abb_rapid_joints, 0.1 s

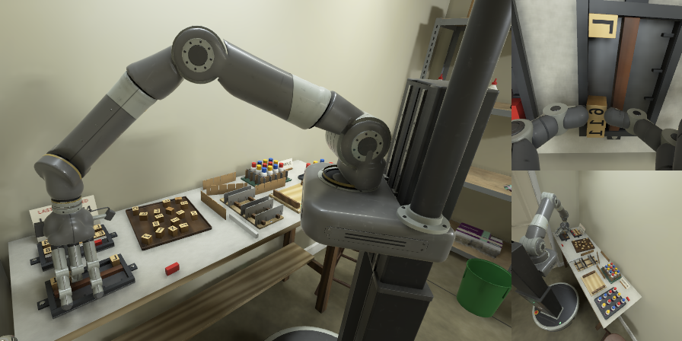R joints -13 60 3 74 -7 49 -143, 709 204 31, 3 12 -99, -77 63 5, 18, tips 0 -22 158, 30 117 164, 0 19 160, -30 119 161. Torso joints 860. Base. Camera 186 667 571, 15 -91 -39, -98 -18 6
MoveAbsJ [-13.3,60.2,2.6,74.4,-7.1,49.0,-143.0], vmax, fine, tool0;
g_MoveTo 17.7;
Set_thumb [0.0,-21.9,157.9];
Set_index [30.3,116.6,164.0];
Set_middle [0.0,19.0,160.4];
Set_ring [-30.3,119.1,161.4];
Set_torso [860.4];
Set_base [0.0,0.0,0.0];

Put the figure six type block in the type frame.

g_MoveTo 18.4;
Set_thumb [0.0,-22.9,157.9];
Set_index [30.3,117.6,164.0];
Set_middle [0.0,20.0,160.4];
Set_ring [-30.3,119.1,162.4];
Set_base [0.2,0.0,0.0];
